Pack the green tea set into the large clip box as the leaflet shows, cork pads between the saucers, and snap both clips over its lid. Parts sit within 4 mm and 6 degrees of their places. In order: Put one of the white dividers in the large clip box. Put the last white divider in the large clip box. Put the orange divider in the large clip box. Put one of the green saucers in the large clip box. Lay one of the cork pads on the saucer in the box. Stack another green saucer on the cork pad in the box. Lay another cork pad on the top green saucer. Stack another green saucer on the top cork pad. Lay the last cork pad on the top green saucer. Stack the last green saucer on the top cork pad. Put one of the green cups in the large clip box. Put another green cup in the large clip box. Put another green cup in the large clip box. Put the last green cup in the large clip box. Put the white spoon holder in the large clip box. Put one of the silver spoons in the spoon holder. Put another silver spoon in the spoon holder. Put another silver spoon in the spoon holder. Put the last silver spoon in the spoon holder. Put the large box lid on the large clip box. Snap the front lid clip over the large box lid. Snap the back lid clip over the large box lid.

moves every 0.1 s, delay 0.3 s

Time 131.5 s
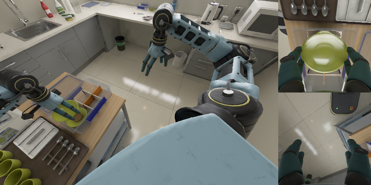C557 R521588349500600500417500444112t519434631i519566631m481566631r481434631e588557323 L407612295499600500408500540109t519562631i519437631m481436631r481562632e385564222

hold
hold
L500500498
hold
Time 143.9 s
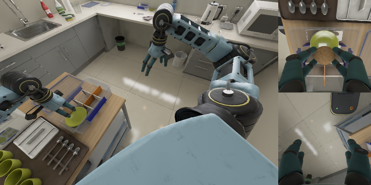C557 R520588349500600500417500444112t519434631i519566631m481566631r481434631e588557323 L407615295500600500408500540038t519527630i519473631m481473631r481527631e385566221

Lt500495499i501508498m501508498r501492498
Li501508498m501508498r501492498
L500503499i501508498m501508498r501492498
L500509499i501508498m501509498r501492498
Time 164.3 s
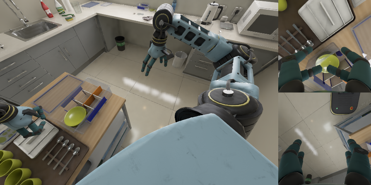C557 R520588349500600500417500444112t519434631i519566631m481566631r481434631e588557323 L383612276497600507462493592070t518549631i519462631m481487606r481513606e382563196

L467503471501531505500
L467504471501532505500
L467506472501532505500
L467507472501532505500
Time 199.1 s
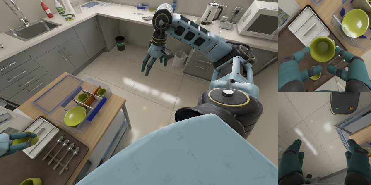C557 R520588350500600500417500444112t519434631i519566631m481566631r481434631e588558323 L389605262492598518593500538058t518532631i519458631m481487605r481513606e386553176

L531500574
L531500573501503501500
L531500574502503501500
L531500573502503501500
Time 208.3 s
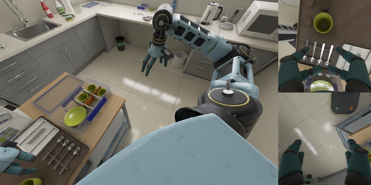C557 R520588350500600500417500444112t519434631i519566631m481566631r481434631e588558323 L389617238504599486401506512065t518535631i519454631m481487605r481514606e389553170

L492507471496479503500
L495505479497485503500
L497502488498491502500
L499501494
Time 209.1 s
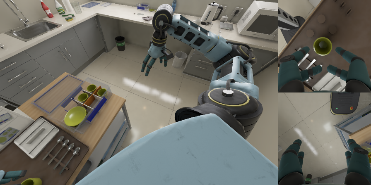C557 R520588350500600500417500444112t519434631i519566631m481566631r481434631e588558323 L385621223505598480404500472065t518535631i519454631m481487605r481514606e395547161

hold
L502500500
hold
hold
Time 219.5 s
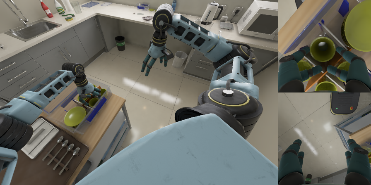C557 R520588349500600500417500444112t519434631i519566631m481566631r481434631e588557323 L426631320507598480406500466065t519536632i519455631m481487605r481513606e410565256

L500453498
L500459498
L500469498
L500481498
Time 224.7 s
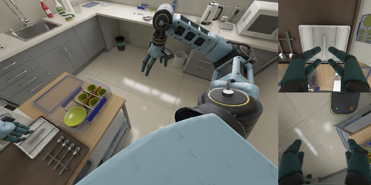C557 R521588349500600500417500444112t519434631i519566631m481566631r481434631e588557323 L359626269500600500410500543017t519517631i519483631m481483631r481517631e382559196

L501528499
L501522498
L501513498
hold
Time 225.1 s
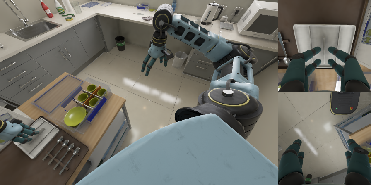C557 R521588349500600500417500444112t519434631i519566631m481566631r481434631e588557323 L359635268500600500410500543017t519517631i519483631m481483631r481517631e382562198

hold
L500500500
hold
hold
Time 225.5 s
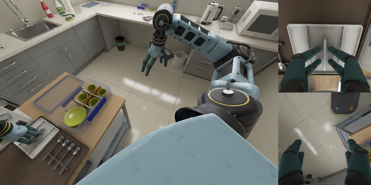C557 R521588349500600500417500444112t519434631i519566631m481566631r481434631e588557323 L359639268500600500410500543017t519517631i519483631m481483631r481517631e382563198

L500500499500501500500t500494500i500505500m500505500r500494500
hold
Lt500494500i500505500m500505500r500494500
Lt500494500i500505500m500505500r500494500
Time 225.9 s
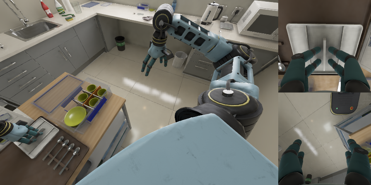C557 R521588349500600500417500444112t519434631i519566631m481566631r481434631e588557323 L359639268500600500410500543015t519515631i519484631m481484631r481516631e382564198

Lt500494500i500505500m500505500r500494500
L501499500t500499500i500505500m500505500r500494500
L501495500t500493497i500510496m500510496r500490496e499495502
L501489499t500481489i500527484m500526484r500474483
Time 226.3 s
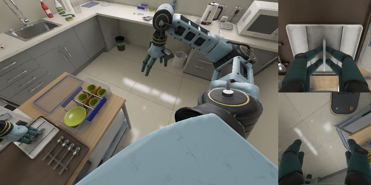C557 R521588349500600500417500444112t519434631i519566631m481566631r481434631e588557323 L359639268500600500410500543003t519508632i519489632m481489632r481509632e382564198

L500477499t500472480i500539469m500539469r500461468
L501464499t500471479i500541465m500541465r500460464
L501452499r500460465
L502444500t499472481m500540466
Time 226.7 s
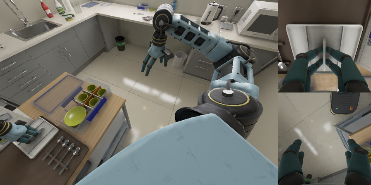C557 R521588349500600500417500444112t519434631i519566631m481566631r481434631e588557323 L359636268500600500410500544000t519506630i519491631m481491631r481507631e382562198

L509443507
L518447516
L533463531
L546480543500499500500
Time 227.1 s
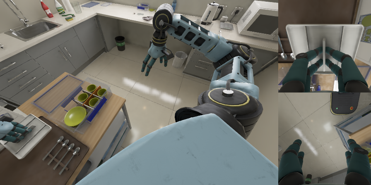C557 R521588349500600500417500444112t519434631i519566631m481566631r481434631e588557323 L359619269500600500410499543000t519506630i519491631m481492631r481507631e382557196

L555494551
L558499554e506503552
L560501554500499499500e510502556
L560501553e514500556
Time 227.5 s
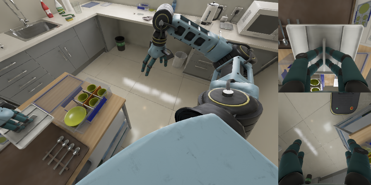C557 R520588349500600500417500444112t519434631i519566631m481566631r481434631e588557323 L372610282499600500410500543000t518506630i519491631m481492631r481506631e381556206

L560502553
L559502554501499500500
L559502554
L558502553501499500500
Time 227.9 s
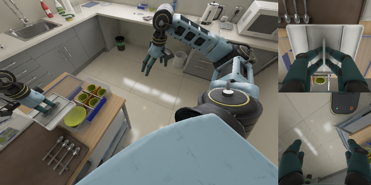C557 R521588349500600500417500444112t519434631i519566631m481566631r481434631e588557323 L392611301500600499409500542000t518506630i519491631m481492631r481506631e385556225

L555501549501499500500
L550501544
L539500535
L528500525m500540465
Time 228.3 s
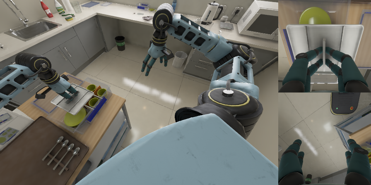C557 R521588349500600500417500444112t519434631i519566631m481566631r481434631e588557323 L411612319500600499409500541000t518506630i519491631m481491631r481506631e396557244

L515500513t500473482
L506500505
hold
L500499499
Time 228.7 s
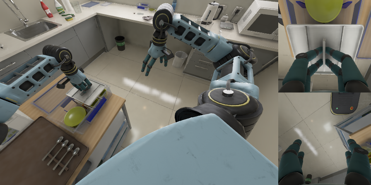C557 R520588349500600500417500444112t519434631i519566631m481566631r481434631e588557322 L422612329500600499409500540000t519506630i519491631m481492631r481507631e406557254

hold
hold
hold
hold
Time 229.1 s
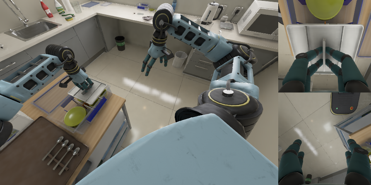C557 R520588349500600500417500444112t519434631i519566631m481566631r481434631e588557323 L422612330500600500409500540000t519506630i519491631m481492631r481507631e407557255

L499499497
hold
hold
L499499498
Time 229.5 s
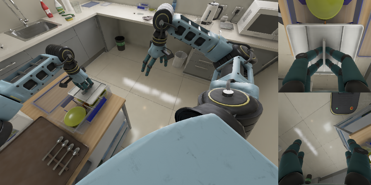C557 R520588349500600500417500444112t519434631i519566631m481566631r481434631e588557323 L422612330500600500409500540000t519506630i519491631m481492631r481507631e407557255

hold
hold
L500503498
L500508498
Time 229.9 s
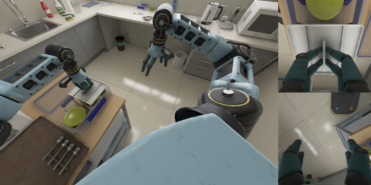C557 R520588349500600500417500444112t519434631i519566631m481566631r481434631e588557323 L422612330500600500409500540000t519506630i519491631m481492631r481507631e406557254

L500512499500500499500
L500513499
L500512500
L501511500
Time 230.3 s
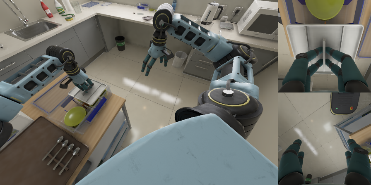C557 R520588349500600500417500444112t519434631i519566631m481566631r481434631e588557323 L422614330500600500409500540000t519506630i519491631m481492631r481507631e407558255

L501510501
L501510501t500474483i500541464
L500510500
L500511499
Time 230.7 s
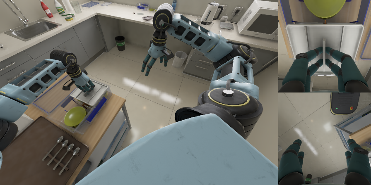C557 R520588349500600500417500444112t519434631i519566631m481566631r481434631e588557323 L422619331501600500409501540000t519506630i519491631m481492631r481507631e408560255

L500511498
L500510498
hold
hold
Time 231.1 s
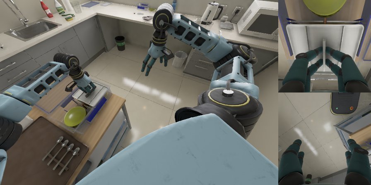C557 R520588349500600500417500444112t519434631i519566631m481566631r481434631e588557323 L422623331501600500409501540000t519506630i519492631m481492631r481507631e409561255

hold
hold
Lt500486493i500524486m500524486r500477486
Lt500499500i500499500m500499500r500499500
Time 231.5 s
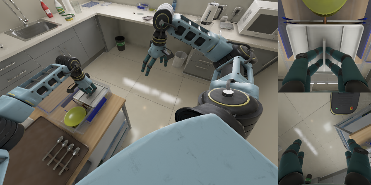C557 R520588349500600500417500444112t519434631i519566631m481566631r481434631e588557323 L422624331501600500409501540000t519506630i519492631m481492631r481507631e409562255

Lt500502500i500498500m500498500r500502500
L500497499t500504500i500496500m500496500r500504500
L500489499t500508499i500494499m500493499r500509499
L500479498t500508500i500493499r500509499
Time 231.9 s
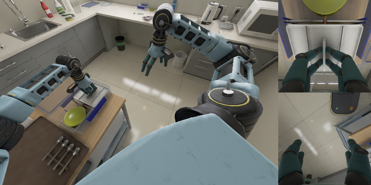C557 R520588349500600500417500444112t519434631i519566631m481566631r481434631e588557323 L422624331501600500409501540003t519508631i519489631m481489631r481508632e409562255

L498465495i500496500m500496500r500506500
L496456489r500502500
L488459473
L480470454
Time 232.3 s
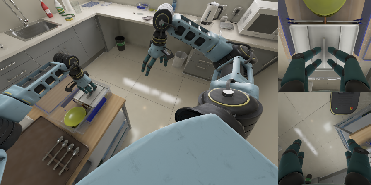C557 R520588349500600500417500444112t519434631i519566631m481566631r481434631e588557323 L422618331501600500409501540018t519517631i519483631m481483631r481517631e408560255

L471485438
L467496428499501499500
L466503424
L467505423
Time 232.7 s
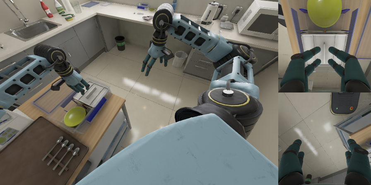C557 R520588349500600500417500444112t519434631i519566631m481566631r481434631e588557322 L417607319500600501409500540019t519517631i519482631m481482631r481517631e396555244

L467506424498501500500
L466506424
L466509424498501500500
L466512424499501500500
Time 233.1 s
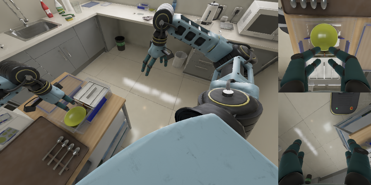C557 R521588349500600500417500444112t519434631i519566631m481566631r481434631e588557323 L406608294501600501409500541019t519517631i519482631m481482631r481517631e384557220

L468520426
L470529430
L474537439
L478540449498501500500
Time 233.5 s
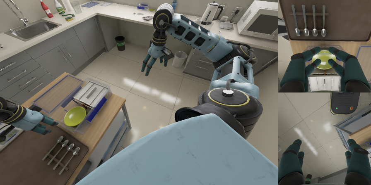C557 R521588349500600500417500444112t519434631i519566631m481566631r481434631e588557323 L395612269500600502409499542019t519517631i519482631m481482631r481517631e382556193

L483535462
L489527473
L494516484
hold
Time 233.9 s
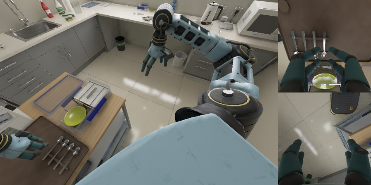C556 R520588350500600500417500444112t519434631i519566631m481566631r481434631e588558323 L387625251501600500410500543019t519517631i519482631m481482631r481517631e386555176

L500502497
hold
hold
hold
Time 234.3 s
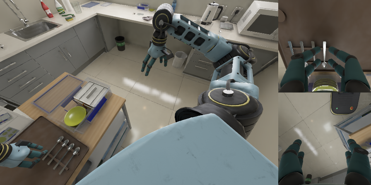C557 R520588350500600500417500444112t519434631i519566631m481566631r481434631e588558323 L385629247500600500410500543019t519517631i519482631m481482631r481517631e387555173

hold
L501500500
hold
L501500500
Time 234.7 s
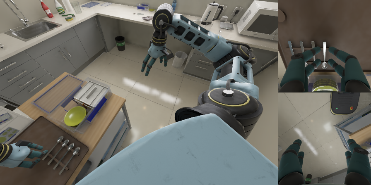C557 R520588350500600500417500444112t519434631i519566631m481566631r481434631e588558323 L385629247500600500410500543019t519517631i519482631m481482631r481517631e387555173

hold
hold
L501506500t500499500i500503499m500503499r500497499
L501514500t500495498i500509497m500508497r500492497
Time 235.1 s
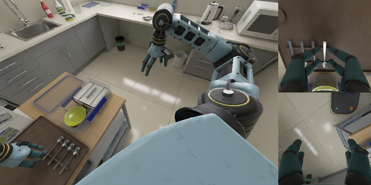C557 R520588350500600500417500444112t519434631i519566631m481566631r481434631e588558323 L386629248500600500410500543019t519517631i519482631m481482631r481517631e387555174

L501523499t500499499i500503499m500503499r500497499
L500528499t500501501i500498501m500498501r500502501
L501526499
L501521499
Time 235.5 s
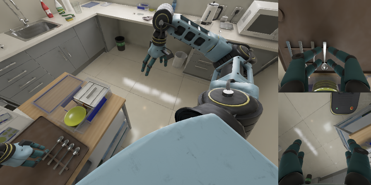C557 R520588350500600500417500444112t519434631i519566631m481566631r481434631e588558323 L386633248500600500410501543010t519514629i519488629m481487629r481512629e387556175

L501512499501500501500
hold
hold
hold
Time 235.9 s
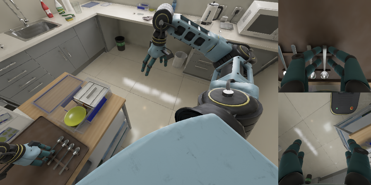C557 R520588350500600500417500444112t519434631i519566631m481566631r481434631e588558323 L386641248500600500410500543017t519517631i519484631m481484631r481516631e386558176

hold
L500501499t500495500i500504500m500504500r500496500
L500502499
Lt500495500i500505500m500505500r500496500
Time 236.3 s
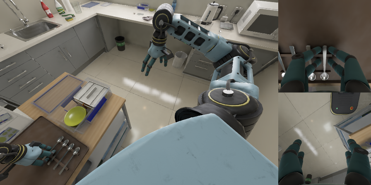C557 R520588350500600500417500444112t519434631i519566631m481566631r481434631e588558323 L386641248500600500410499543016t519517631i519484631m481484631r481516631e386558176

L500502498t500495500i500505500m500505500r500496500
Lt500495500r500496500
Lt500500499i500499500m500505500r500496500
Lt500497499i500503499m500502499r500498499
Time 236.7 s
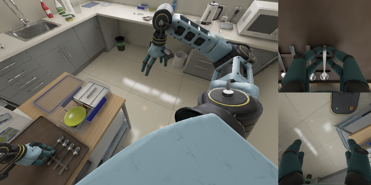C557 R520588350500600500417500444112t519434631i519566631m481566631r481434631e588558323 L385641248499600500410499543008t519512631i519488631m481488631r481512631e386558176

Lt500494498i500508497m500507497r500494497
L500498499t500491497i500513495m500511495r500489495
L500491499t500491496i500514494m500512494r500488494
L500479499i500514494
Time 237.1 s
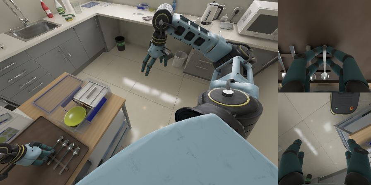C557 R520588350500600500417500444112t519434631i519566631m481566631r481434631e588558323 L385641248500600500410499543007t519511631i519488631m481490631r481510631e386558176

L501466499
L501454499r500489495
L501446500
L503444508
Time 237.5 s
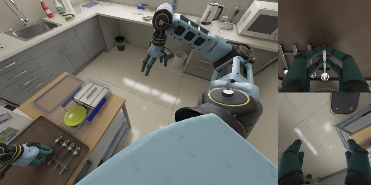C557 R520588350500600500417500444112t519434631i519566631m481566631r481434631e588558323 L386636248500600500410499543005t519510631i519488631m481491630r481509630e387557174

L506447519499500501500
L511462540499500503500e485502541
L515479558498499505500e481504564
L519493570498499506500e484508580
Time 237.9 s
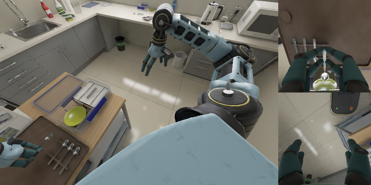C556 R520588350500600500417500444112t519434631i519566631m481566631r481434631e588558324 L386618250499600501410499543005t519510631i519488631m481491630r481509630e387554174

L520499575498500507500e491508584
L522501576499500507500
L522501576500500507500
L523502575500500507500
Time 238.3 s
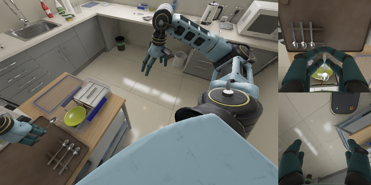C557 R520588350500600500417500444112t519434631i519566631m481566631r481434631e588558323 L391613271493600497410495542005t519510631i519488631m481491630r481509630e381556197

L522502576500500508500
L522502576500499508500
L521502575500499508500
L520502570500500507500
